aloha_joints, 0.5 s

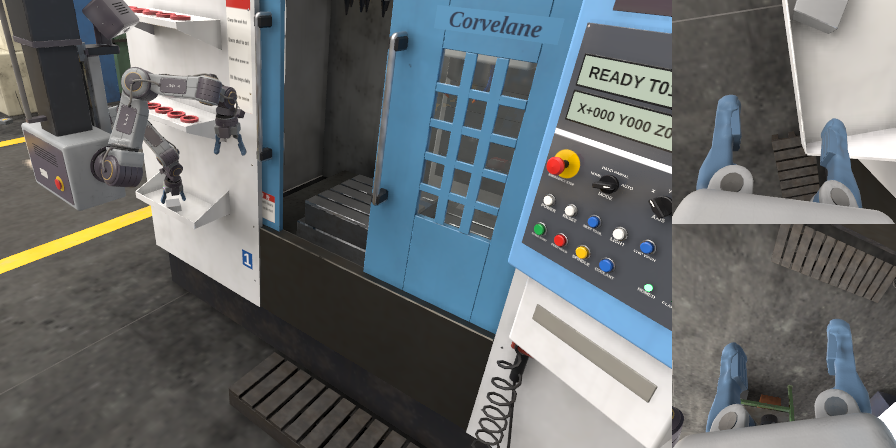R joints 159 -8 -62 94 -72 -62 155, 329 -371 504, 9 2 -100, 58 -81 4, 72. L joints 107 -13 24 84 41 -18 72, 418 137 122, 11 31 -95, 93 -38 -2, 72. Torso joints 556. Base. Camera -589 -1504 1039, 70 52 -48, 63 -78 6
[1.865, -0.221, 0.422, 1.462, 0.715, -0.318, 1.251, 1.00, 2.781, -0.143, -1.074, 1.646, -1.257, -1.076, 2.713, 1.00, 0.556, 0.000, 0.000, 0.000]

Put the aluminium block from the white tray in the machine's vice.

[1.735, -0.161, 0.234, 1.289, 0.625, -0.257, 1.055, 1.00, 2.780, -0.143, -1.074, 1.645, -1.257, -1.076, 2.713, 1.00, 0.556, 0.000, 0.000, 0.000]
